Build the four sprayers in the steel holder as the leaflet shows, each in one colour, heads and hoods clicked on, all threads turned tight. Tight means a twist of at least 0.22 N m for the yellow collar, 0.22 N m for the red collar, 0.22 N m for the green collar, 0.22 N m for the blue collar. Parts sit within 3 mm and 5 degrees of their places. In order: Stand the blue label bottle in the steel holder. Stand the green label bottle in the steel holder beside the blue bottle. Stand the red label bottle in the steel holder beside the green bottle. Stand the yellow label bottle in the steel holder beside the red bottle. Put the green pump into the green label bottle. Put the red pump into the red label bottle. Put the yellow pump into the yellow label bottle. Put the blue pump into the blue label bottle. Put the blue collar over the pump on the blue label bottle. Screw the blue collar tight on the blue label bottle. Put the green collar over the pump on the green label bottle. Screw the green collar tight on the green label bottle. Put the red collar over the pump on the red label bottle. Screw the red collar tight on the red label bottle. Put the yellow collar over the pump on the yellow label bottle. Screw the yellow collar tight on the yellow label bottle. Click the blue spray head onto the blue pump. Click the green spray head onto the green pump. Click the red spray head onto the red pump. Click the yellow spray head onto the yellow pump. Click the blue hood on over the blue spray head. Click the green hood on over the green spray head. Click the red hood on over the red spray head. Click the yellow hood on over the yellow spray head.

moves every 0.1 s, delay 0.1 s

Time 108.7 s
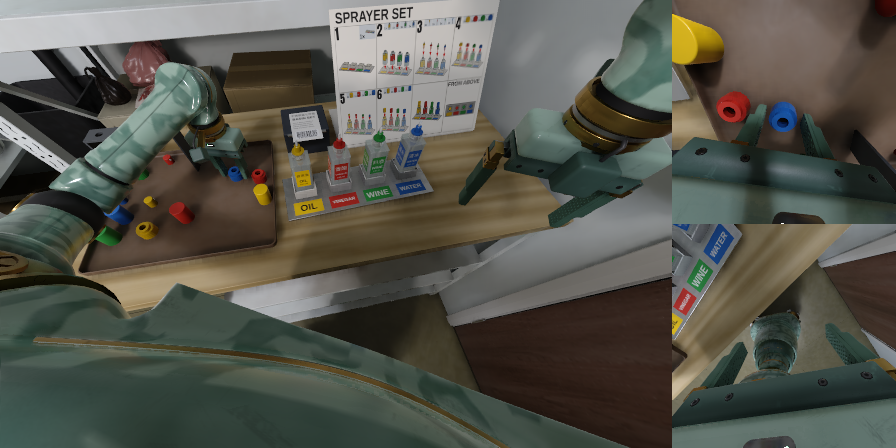C560 R561565293500600500595500469110e620512252 L433611350500600500401500515049e393574292 E518560

hold
L500500499
L500500499500500500490
L500500499500500500490
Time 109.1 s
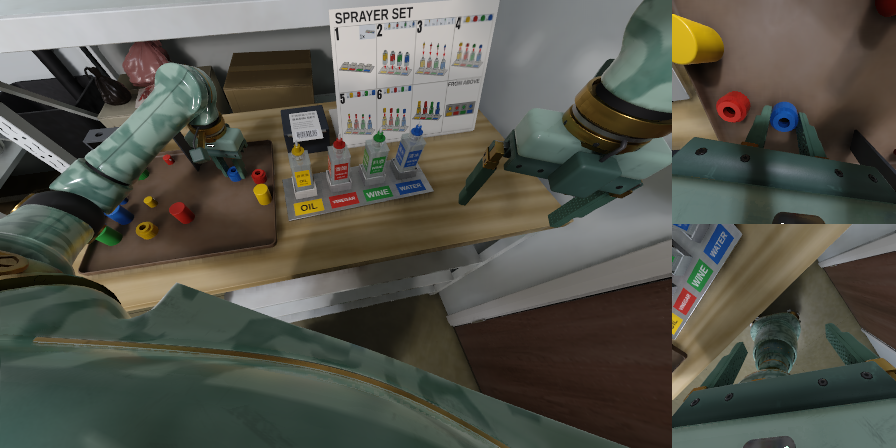C560 R561565293500600500595500469110e620512252 L433611350500600500401500515035e393574292 E518560

L500500500500500500490
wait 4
L500495499
L500489499500499500500
L501480500500496500500
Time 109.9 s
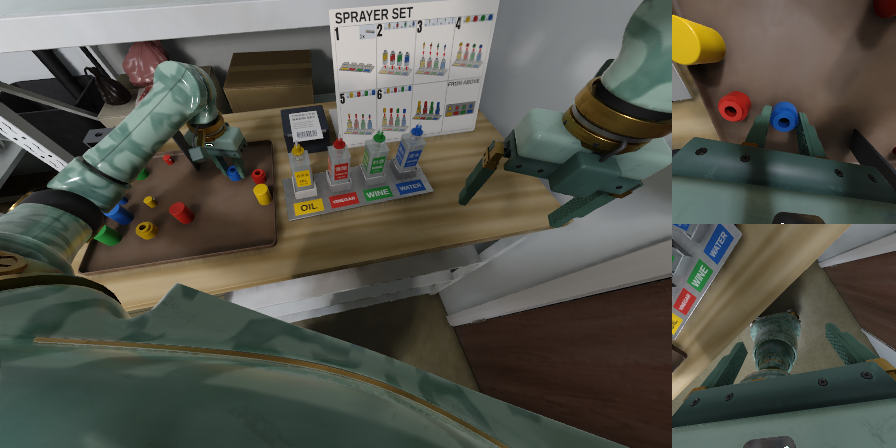C560 R561565293500600500595500469110e620512252 L433609350500600500401500515035e392574293 E518560

L505470500500491500500
L516459500499479500500
L528453500499467500500
L541455501499461500500
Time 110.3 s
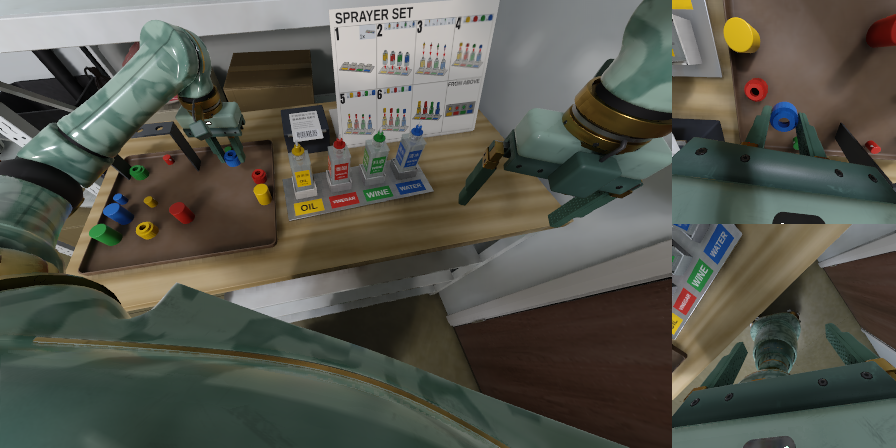C560 R561565293500600500595500469110e621512252 L438595350500600500401500490035e391563298 E518560

L550461502499459500500
L555467502499459500500
L558472501499459500500e540474530
L560477501500459500500e544476527
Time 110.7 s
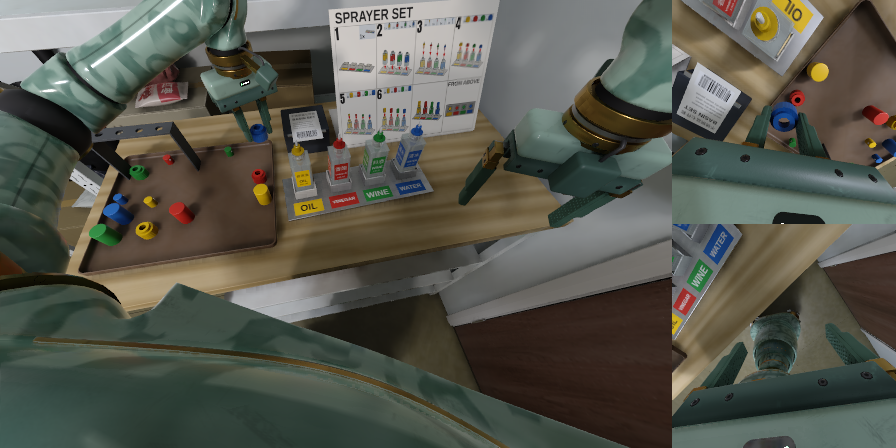C560 R561565293500600500595500469110e620512252 L460579351500600500425500433035e401548312 E518560

L562480502500458500500e547474523
L562482502500458500500e551474519
L563484501500459500500
L563488501501459500500
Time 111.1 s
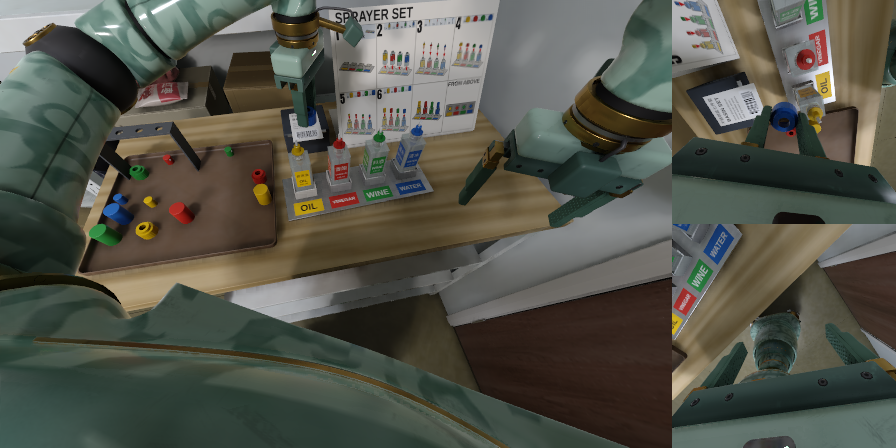C560 R561565293500600500595500469110e620512252 L488570353499600499480499402035e422536323 E518560

L564490502501459500500
L565492502501459499500
L565494501501459499500
L564497501501459499500
